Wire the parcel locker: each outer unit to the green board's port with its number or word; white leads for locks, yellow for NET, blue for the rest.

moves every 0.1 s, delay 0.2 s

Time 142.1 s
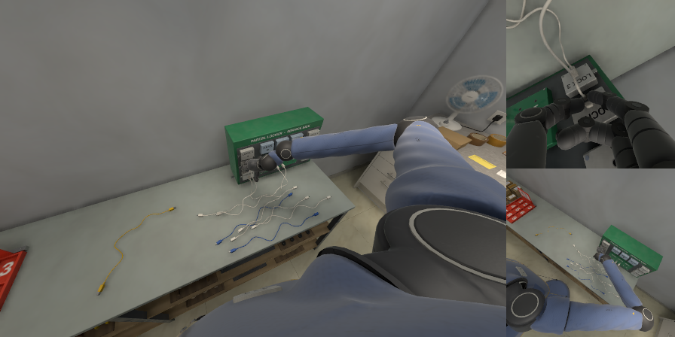C547 R499681420464574556409458496000t500481671i515506674m485475619e638581364 E476547

Rt500514495i500479488
Ri500478487
hold
hold
hold
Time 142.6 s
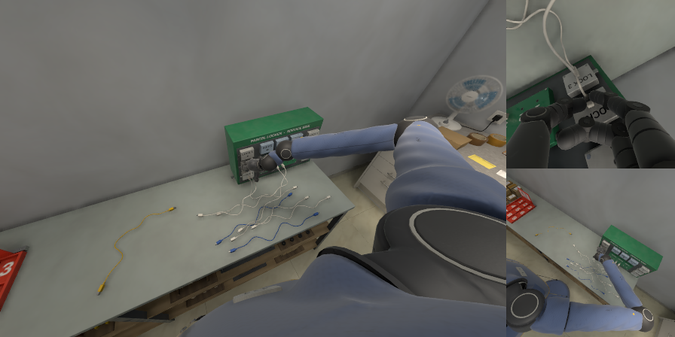C547 R499681420464574556409458496000t500482672i515507674m485475619e637581365 E476547

R498498501500498500500
R498499502499496500500
R498499504
R497499505
R495499506500499500500
R495499506
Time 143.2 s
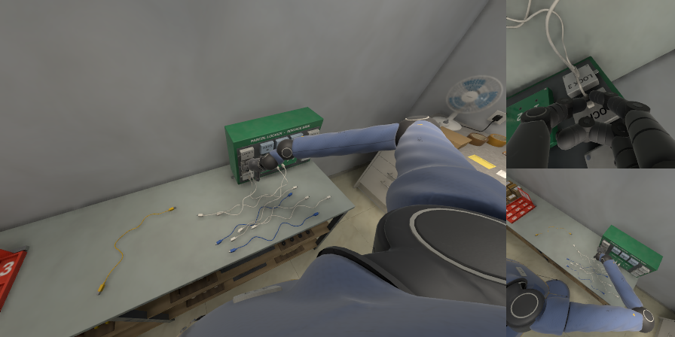C547 R499681421462575554409459494000t500482671i515507674m485475619e638580365 E476547

Re498497502
hold
hold
hold
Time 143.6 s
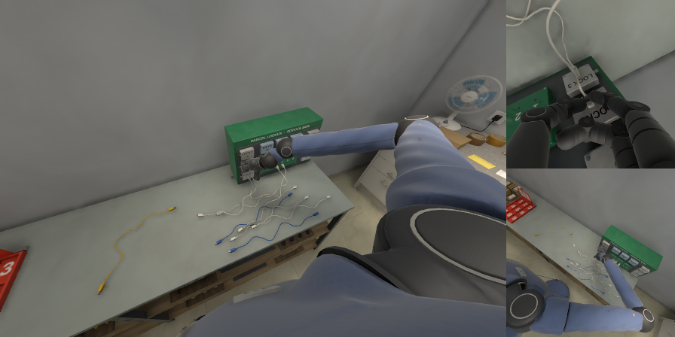C546 R499682422462576553409459493000t500482671i515507674m485475619e637580366 E476547

R498499501
R499499498
R499499498
hold
hold
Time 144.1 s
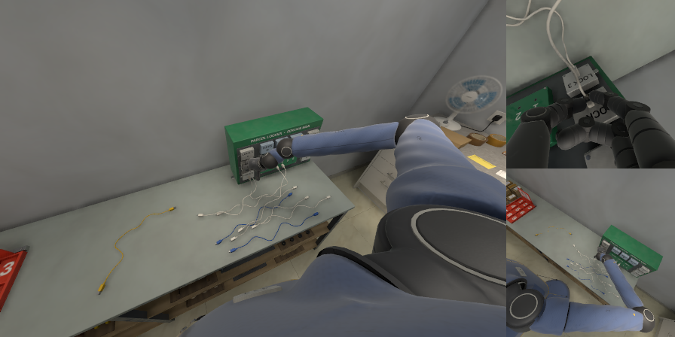C547 R499681421462575554409459493000t500482672i515507674m485475619e638579365 E476547

Rt500480502i500511505
Rt500487499i500515507
Rt500487498i500517507
Rt500494497i500507503
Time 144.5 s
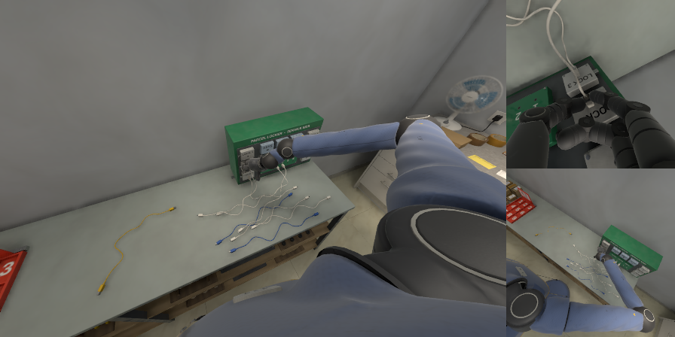C547 R499681421462575554409459493000t500475672i515509676m485475619e638579365 E476547

R500498498t500501499i500496499
Rt500503500i500492498
Rt500505500i500493498
hold
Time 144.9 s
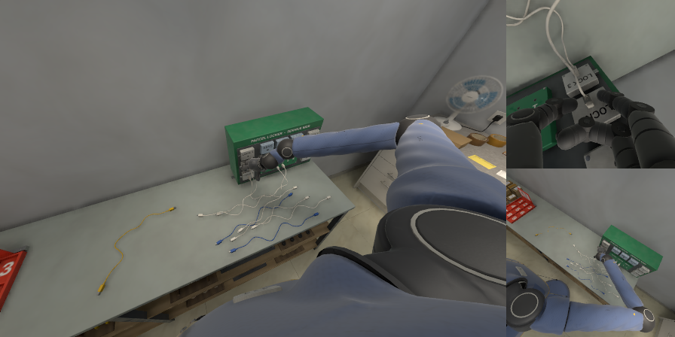C547 R499681421462575554409459493004t500469670i515517680m485475619e639579364 E476547

Ri500498499
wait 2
R501494495
R504489491
R507481484
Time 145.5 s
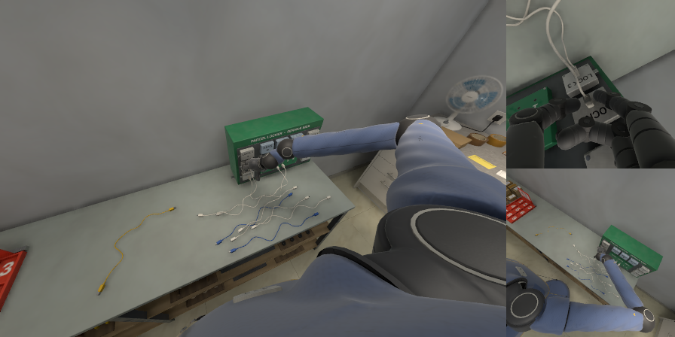C547 R499681421462575554409459493000t500472670i515513678m485475619e639579364 E476547

R508476478500498500500
R506474472500495500500
R501477467501492500500
R491486466501489499500e509493494
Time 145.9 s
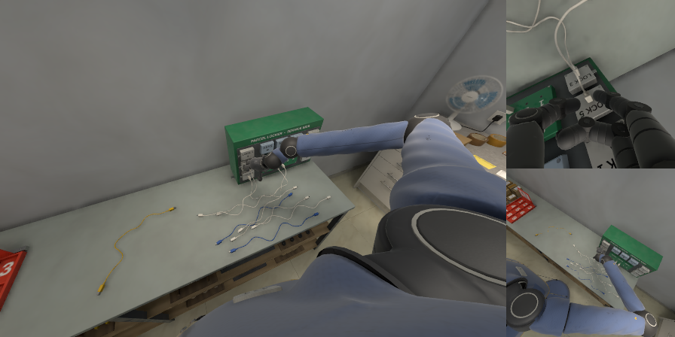C547 R503674414461575553409459491000t500472670i515513678m485475619e645575360 E476547

R479496467501486499500e501500500
R468506471501483500500e492508504
R461514473501482500500e486513509
R458517475501482500500e481514513
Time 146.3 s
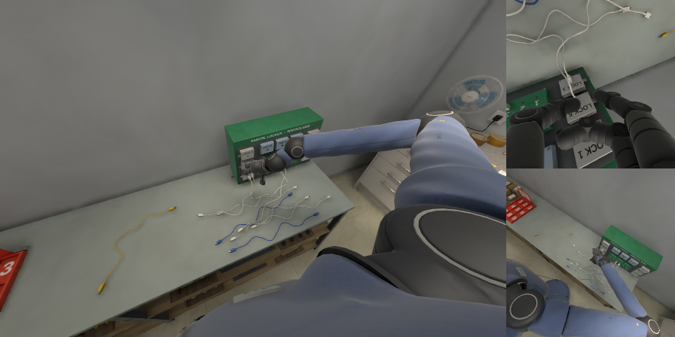C547 R497669400453575547412460475000t500472670i515513678m485475619e645575361 E476547

R458519476501482500500
R458519477501482500500
R457520477501482500500
R457520478501482500500e469517515
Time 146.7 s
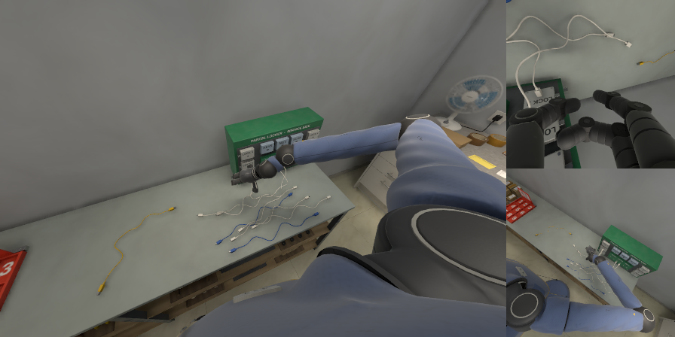C547 R482676391443574536420460455000t500472670i515513678m485475619e637580365 E476547

R457521478501482500500e466515516
R457522479502482500500e465516515
R457523479502482500500e463517514
R458524479501482500500
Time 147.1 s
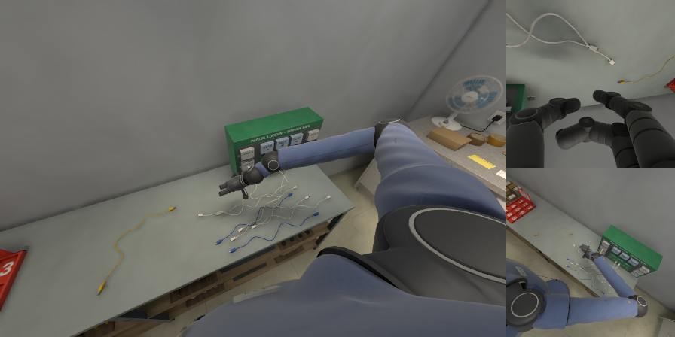C547 R461687380435574519436462433000t500472670i515513678m485475619e619590374 E476547

R460525480501483499500
R463528482501484499500
R466530483501486500500e461516508
R473530486501489500500
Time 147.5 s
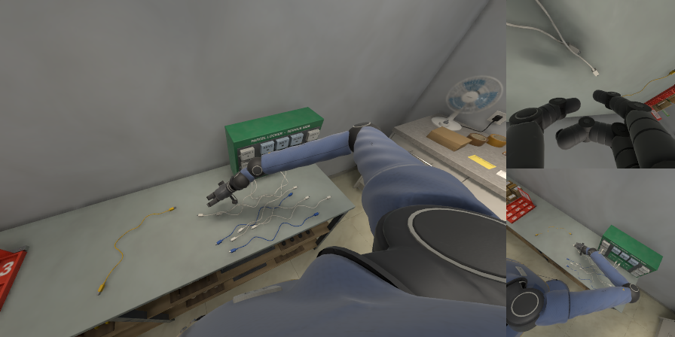C547 R446696373433574505453463420000t500472670i515513678m485475619e606595378 E476547

R480526490501492500500
R488520493
R494514495500498500500
R497507497
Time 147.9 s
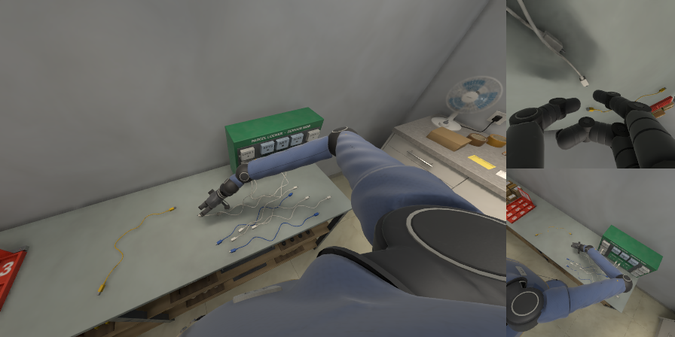C547 R434709367433574494468464412000t500472670i515513678m485475619e592602380 E476547

R499501499
hold
hold
R496502499
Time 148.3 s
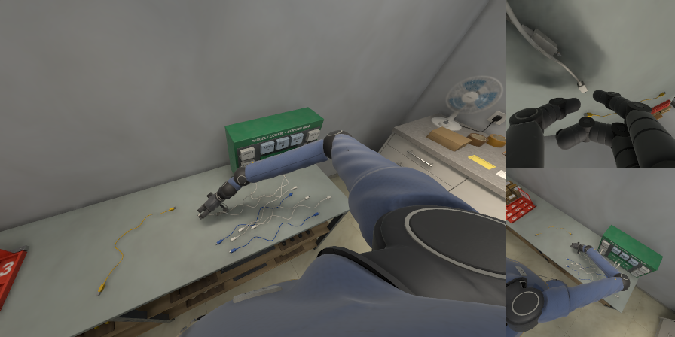C547 R433714366433574493470464412000t500472670i515513678m485475619e590605380 E476547

R494507499500501500500
R492512499
R493514499
R495514498
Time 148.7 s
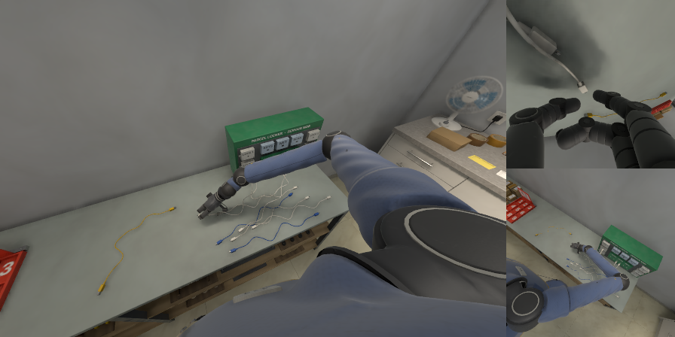C547 R431715366433574493469464412000t500472670i515513678m485475619e588606380 E476547

R498512499e495505499
R499508499
R500504499
R500502499
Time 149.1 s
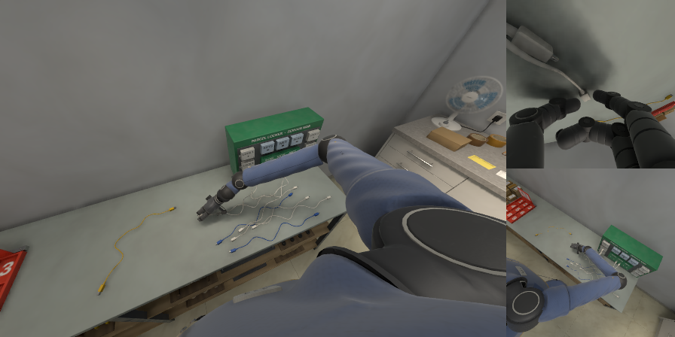C547 R430721366433574493469464412000t500472670i515513678m485475619e585610379 E476547

hold
hold
hold
Rt500508500i500484492
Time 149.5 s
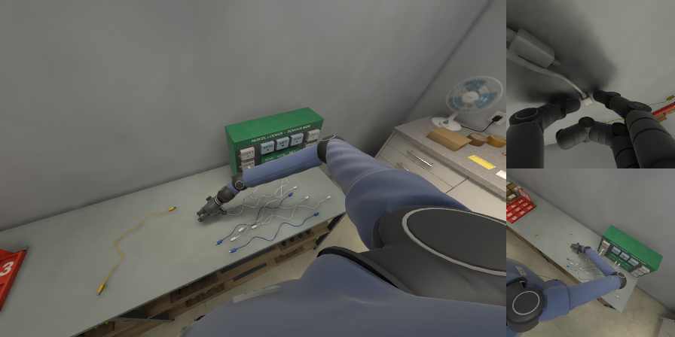C547 R430723367433574494469464412000t500472670i515513678m485475619e585610379 E476547

hold
Ri500482491
Rt500507496i500480488
hold
hold
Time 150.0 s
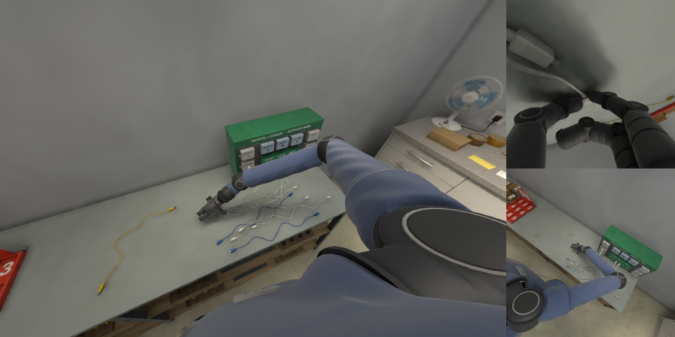C547 R430723367433574494469464412000t500476671i515504674m485475619e585610379 E476547

Rt500510495
Rt500513494
Rt500516494
hold
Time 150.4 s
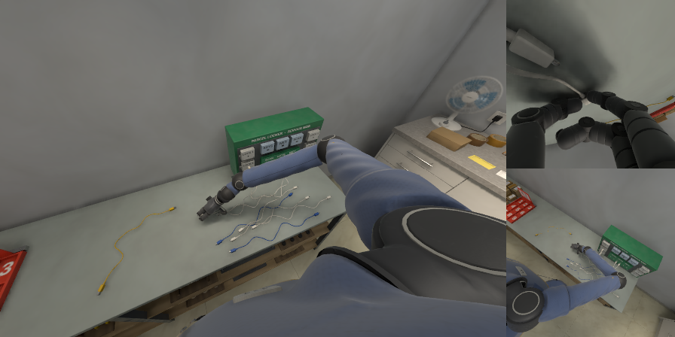C547 R430723367433574494469464412000t500475669i515503673m485475619e585610379 E476547

hold
hold
hold
R502495494
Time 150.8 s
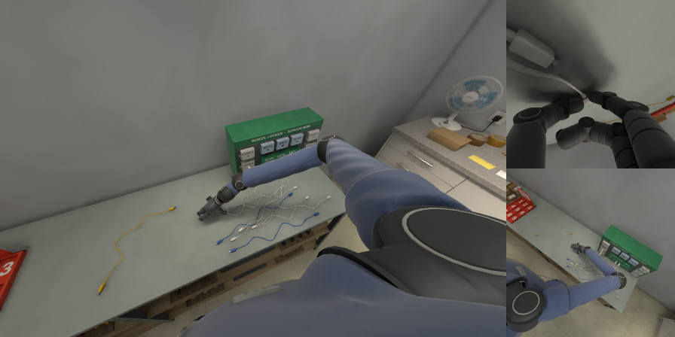C547 R430723367433574494469464412000t500478669i515505674m485475619e585610379 E476547

R505491489
R511485484501501500500
R518480480500502500500
R526476478500504500500
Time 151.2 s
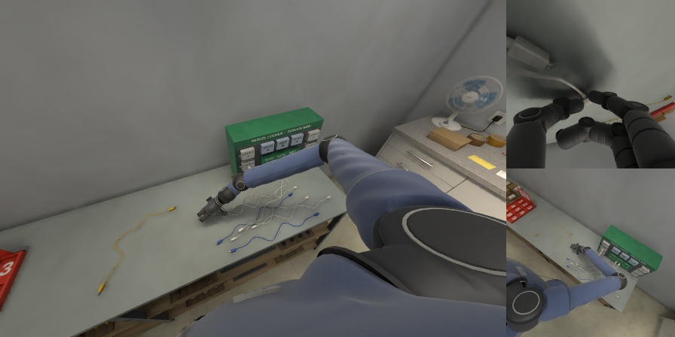C547 R432720363433574494468464412000t500478669i515505674m485475619e588609378 E476547

R534475479499505500500e539488493
R540476483499507500500e544486491
R544478488499509501500e550486486
R547481493499510501500e552486482
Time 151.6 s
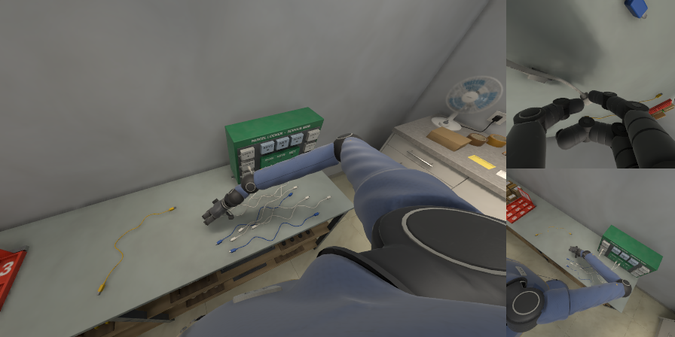C547 R446709355433574499461464415000t500478669i515505674m485475619e604604376 E476547

R549483497499510500500e552484480
R549486500499510500500e551484478
R549486503499510501500e551482475
R549487505499510501500e550481473
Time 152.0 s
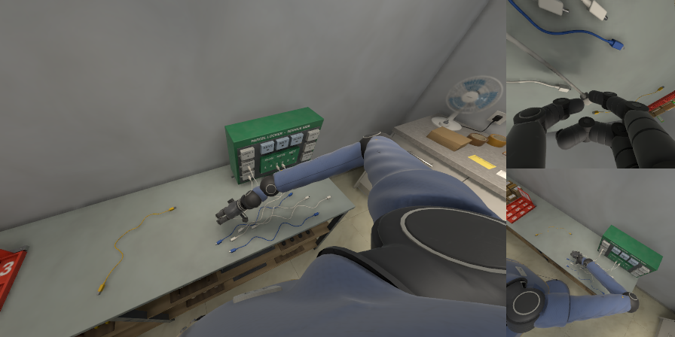C547 R464703354433574507451463421000t500478669i515505674m485475619e619600370 E476547

R549488506499511501500e548479472
R549489507499511500500
R549489509499510500500
R549489511499510501500
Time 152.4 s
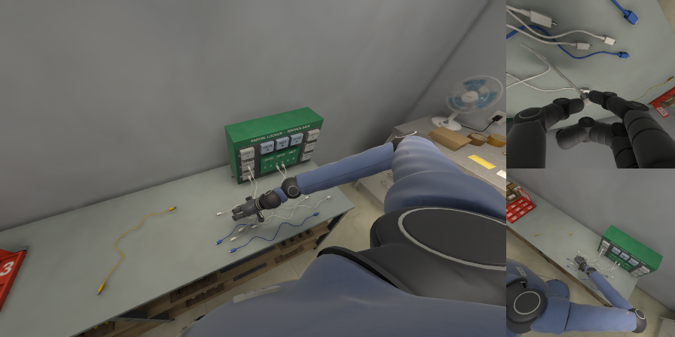C547 R487697358435574518438461432000t500478669i515505674m485475619e644590357 E476547

R549490511499511501500
R548489513499511500500
R547489515499511500500
R547490518499511500500
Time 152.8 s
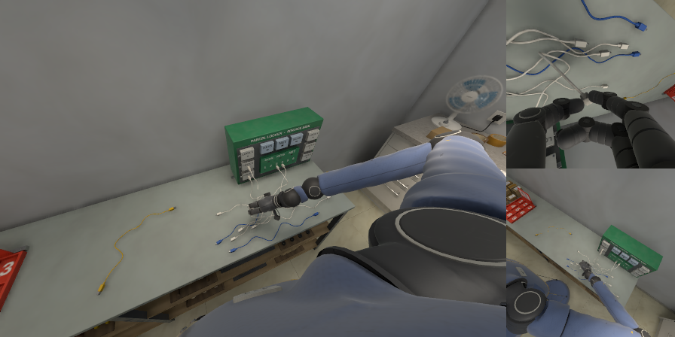C547 R508693363437573526429459443000t500478669i515505674m485475619e660580343 E476547

R546491519499510501500
R545491521499510501500
R544491523500511500500
R543491525500511500500
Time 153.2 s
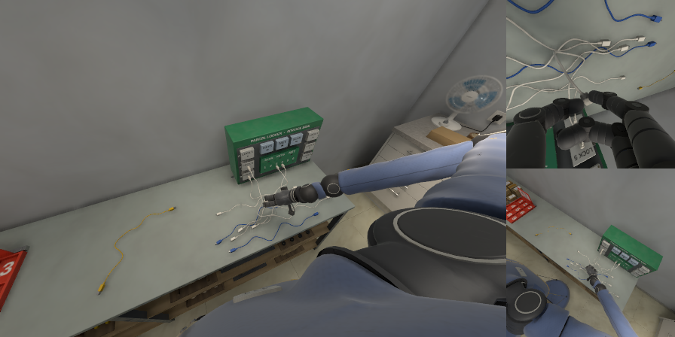C547 R528690372441573534421458455000t500478669i515505674m485475619e672569331 E476547

R541491527499511500500
R540492529499511500500
R538493532499511500500
R537494533499511500500
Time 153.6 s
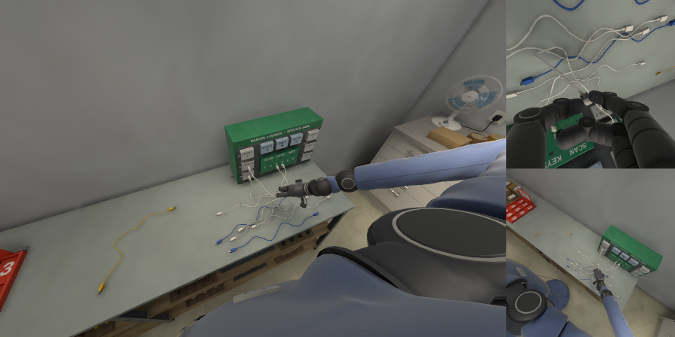C546 R546686384447574542415457469000t500478669i515505674m485475619e678560322 E476547

R535494535500510500500
R535495537500510500500
R533497537499511500500
R529500539499511500500
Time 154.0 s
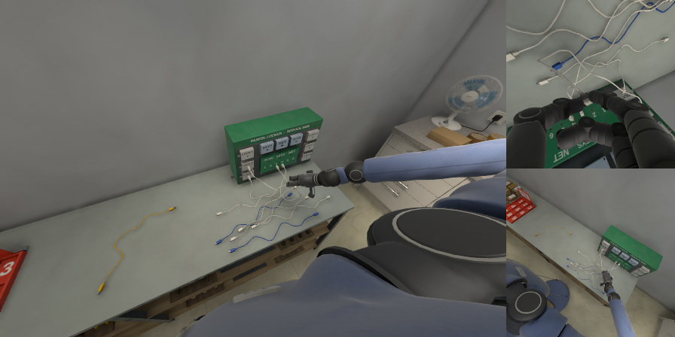C546 R562685400454574549412456483000t500478669i515505674m485475619e681555318 E476547

R525503540499511500500
R518509541500510500500
R510514542500510500500
R501519541500508500500e483518529
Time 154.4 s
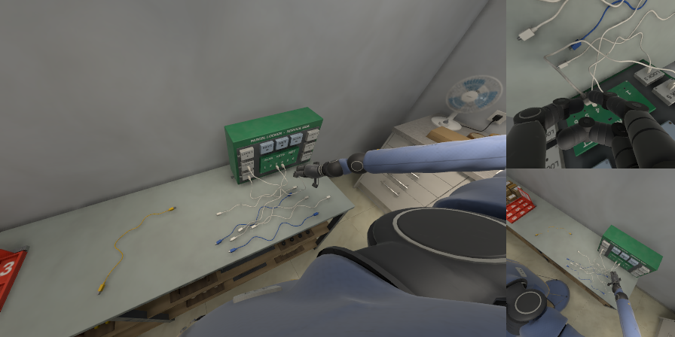C546 R572686415460575553411455496000t500478669i515505674m485475619e680556319 E476547

R493521539500506500500e479520532
R488520540
R486517533500502499500
R490509521
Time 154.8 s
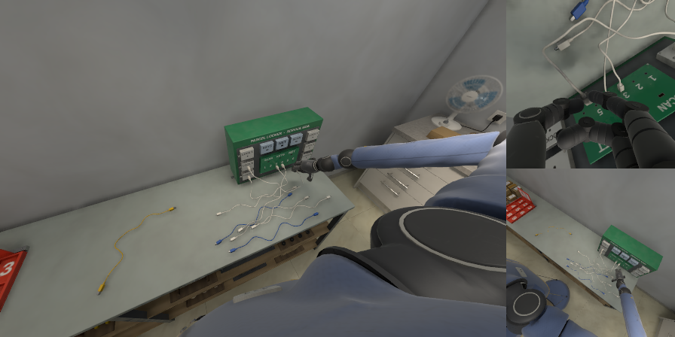C547 R571696435465575556411454505000t500478669i515505674m485475619e671565332 E476547

R493503512
R496499505
hold
hold
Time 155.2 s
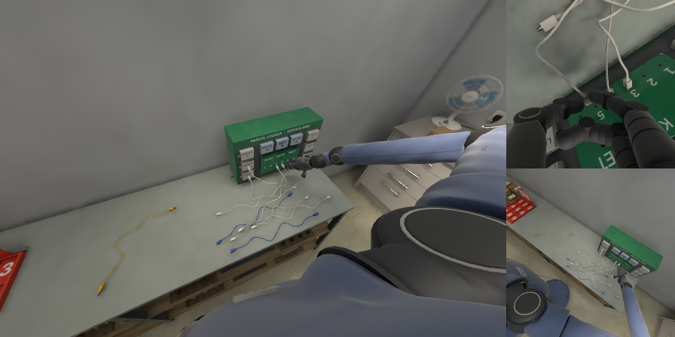C547 R569699441466575557411455506000t500478669i515505674m485475619e668568336 E476547

hold
R498499502501499500500
R497499505501498500500
R495500509501497501500
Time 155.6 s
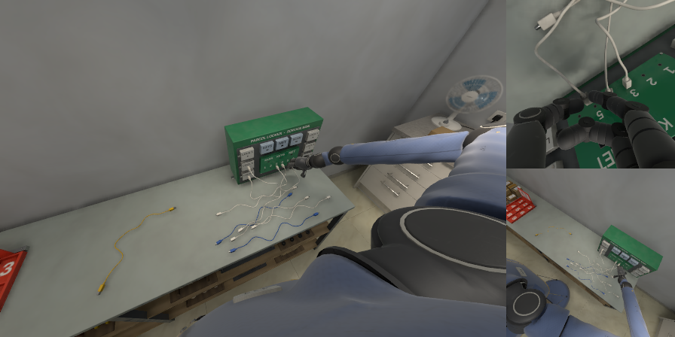C547 R568699442466575557411455505000t500478669i515505674m485475619e667569337 E476547

R494500511501496501500
R494499509501497500500
R496498508
R496498505
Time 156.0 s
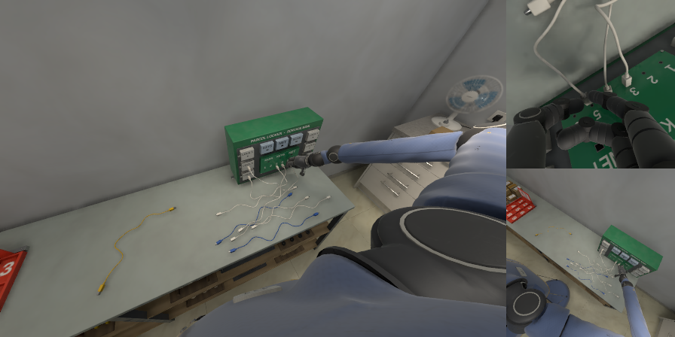C547 R566700446463574556411455500000t500478669i515505674m485475619e665571339 E476547

R497498504
R498498503
R498499503
R498499502
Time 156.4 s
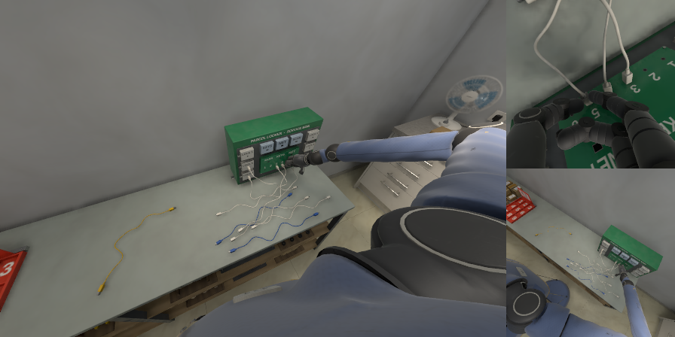C547 R565700448463574556411455500000t500478669i515505674m485475619e665571340 E476547

hold
hold
Rt500518498
Rt500519498
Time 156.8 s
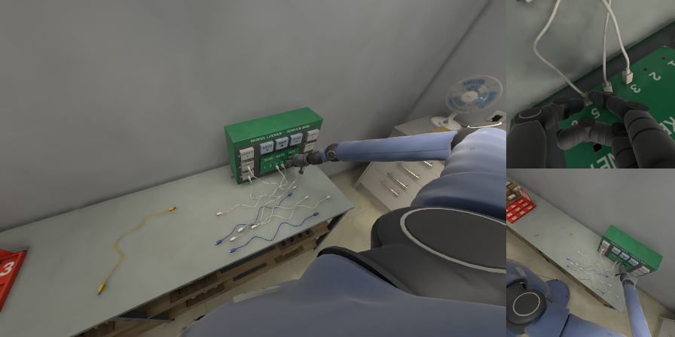C547 R565700449463574556411455500000t500478669i515505674m485475619e664571341 E476547

hold
Rt500517495i500478487
hold
Ri500476486
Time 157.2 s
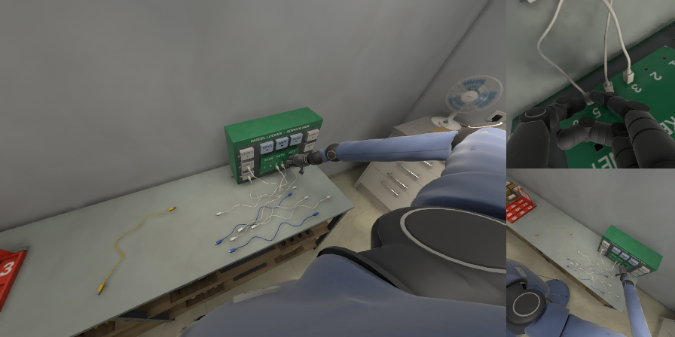C546 R566700449463574556411455501000t500481672i515508675m485475619e664571341 E476547

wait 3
R497498503500499501500
R497499504499498500500
R497499504499498500500
hold
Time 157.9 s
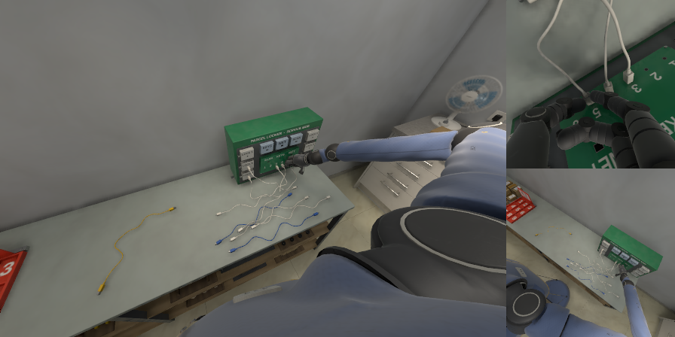C546 R566700449463574555411455500000t500481672i515507675m485475619e664571341 E476547

R496498504500499500500
hold
R496499503
hold
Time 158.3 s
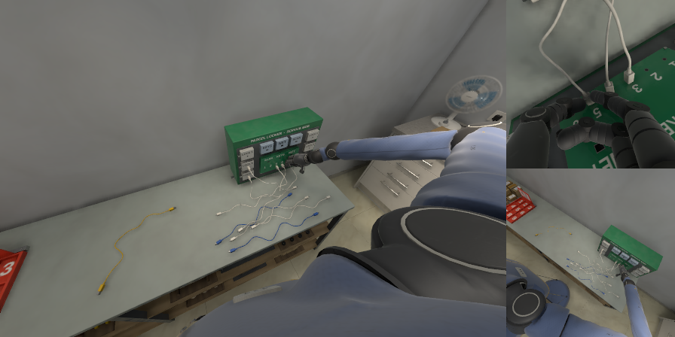C546 R566700449462576554410456499000t500481672i515507675m485475619e664571342 E476547

hold
R498498502
R498498501
R498499500
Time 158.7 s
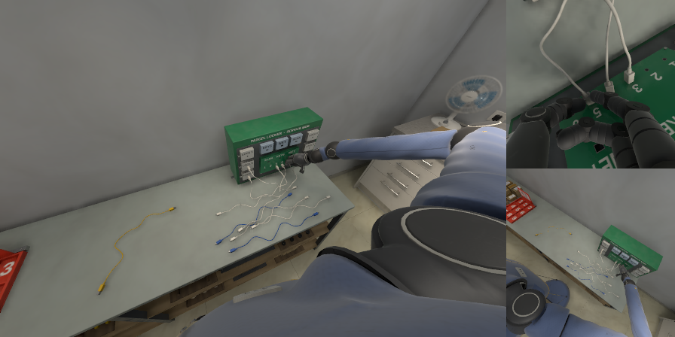C546 R566700449462576553410456499000t500481672i515507675m485475619e664571341 E476547

hold
hold
Rt500481502i500507503
Rt500487498i500512505
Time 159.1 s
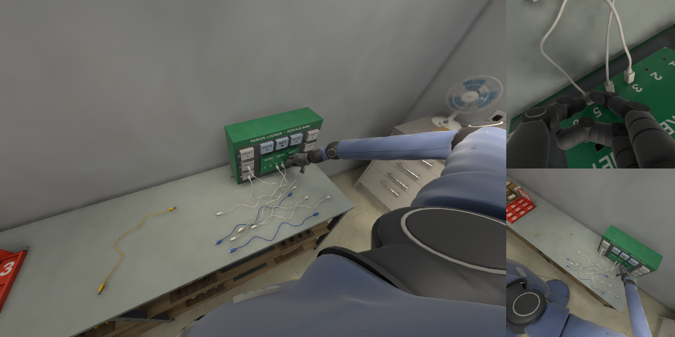C547 R566700449462575554410456499000t500481672i515507675m485475619e664571341 E476547

Rt500487498i500517507
Rt500493497i500510504
Rt500501499i500498500
R500497498t500504500i500491497
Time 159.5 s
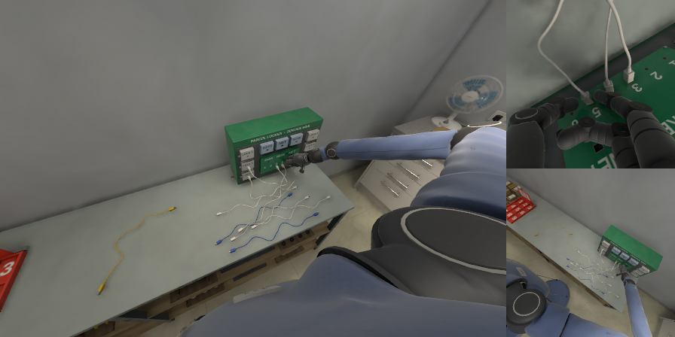C547 R566700449462575554411455499005t500468671i515517679m485475619e664571341 E476547

Ri500488496
Rt500504500i500491496
hold
hold
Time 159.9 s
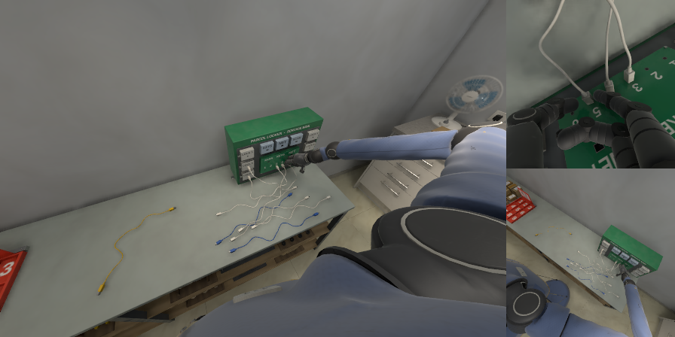C547 R566700449462575554411455499001t500469670i515512678m485475619e664571341 E476547

hold
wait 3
R500498498
hold
hold
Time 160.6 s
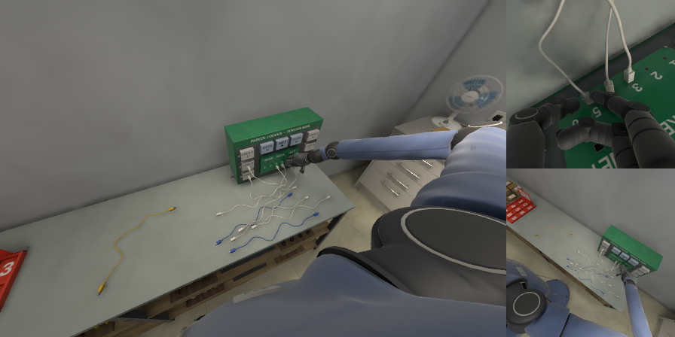C547 R566700449462575554411455499000t500471670i515508676m485475619e664571341 E476547

hold
R499498498500499503500
R499499497500499506500
R500499496500499507500
R500499497500499506500
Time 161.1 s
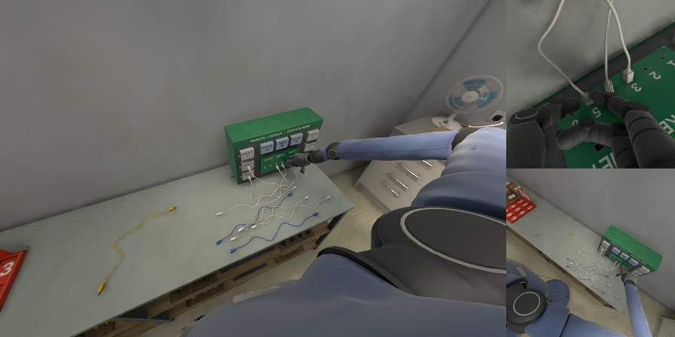C547 R566700449458574553412452499000t500471670i515508676m485475619e665571340 E476547

R500499498500499504500
R499498498
hold
hold
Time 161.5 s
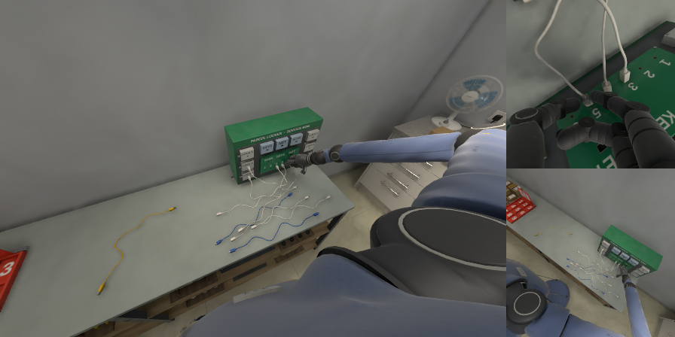C547 R566700448454571553416446498000t500471670i515507676m485475619e665571339 E476547

Rt500508499i500488492
Ri500487492
Rt500509498i500488492
Rt500513495i500484490
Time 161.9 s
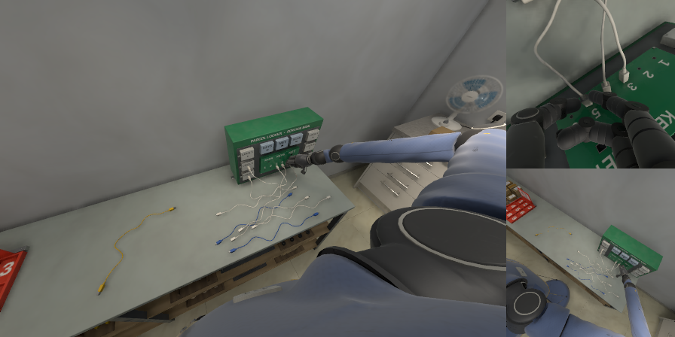C547 R566700448453571553416446498000t500474670i515503673m485475619e666571339 E476547

R499498499t500514494i500482489
Rt500515494
Rt500516494i500482489
Rt500517493
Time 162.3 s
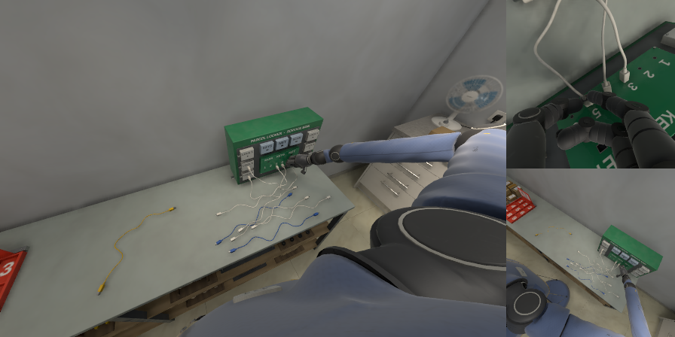C547 R566700448453571553416446498000t500476670i515503672m485475619e665571339 E476547

Rt500518493
hold
hold
hold
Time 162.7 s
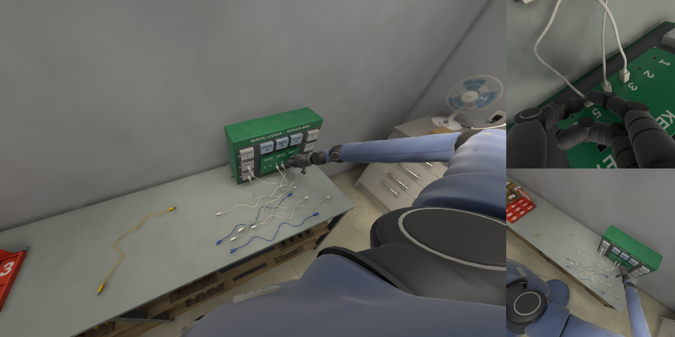C547 R566700448454571553416446498000t500478670i515505673m485475619e665571339 E476547

Rt500514499
Rt500523494
Rt500525491
Rt500527489
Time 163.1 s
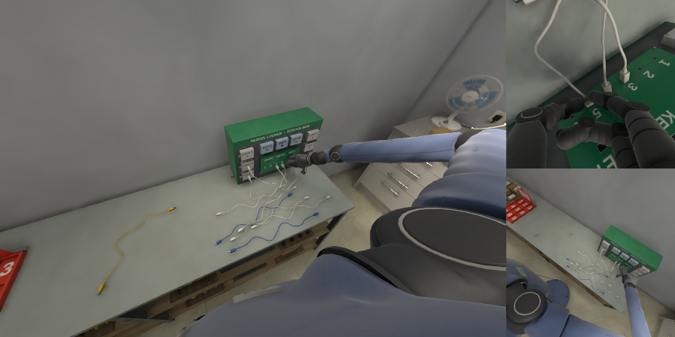C547 R566700448454571553415447498000t500479671i515506674m485475619e666571339 E476547

Rt500527488
hold
hold
hold
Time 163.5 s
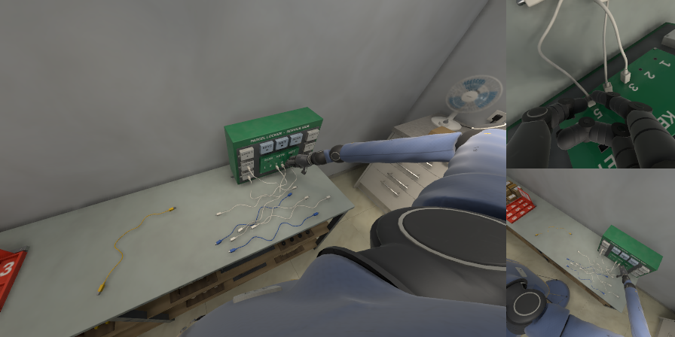C547 R566700448454572552415447498000t500484672i515511675m485475619e665571339 E476547

hold
R497498502501498501500
R498499503502497501500
R499499504503496501500e497501504
R499499505502496501500
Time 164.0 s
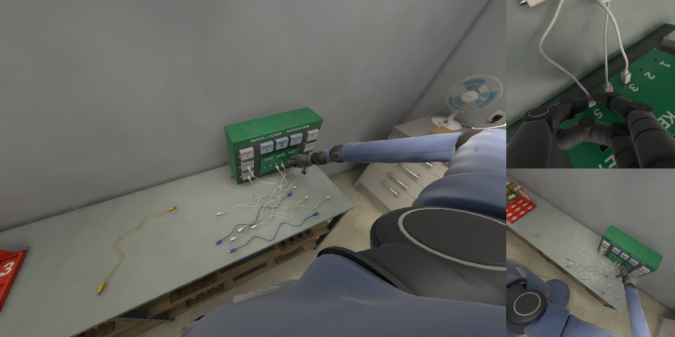C547 R567701448453571552416447496000t500485672i515512676m485475619e665571339 E476547

R497498506
R495498507
R494498508
R494498509
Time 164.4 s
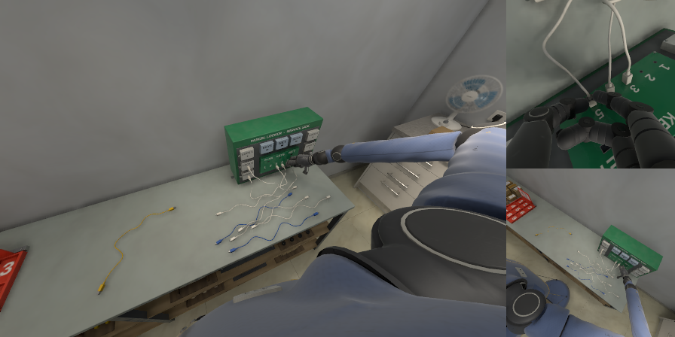C546 R567701449450570551416446493000t500486671i515512676m485475619e665571340 E476547

hold
hold
R497498503
R498498501
R499498500
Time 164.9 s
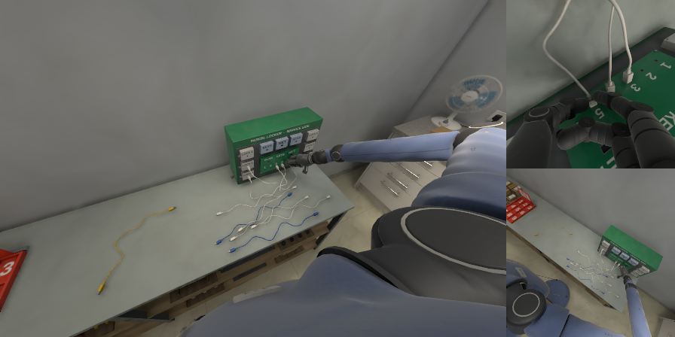C546 R567701450450570551416446493000t500486671i515513676m485475619e665571340 E476547

R500498499
hold
R499498499
R499498499501500500500
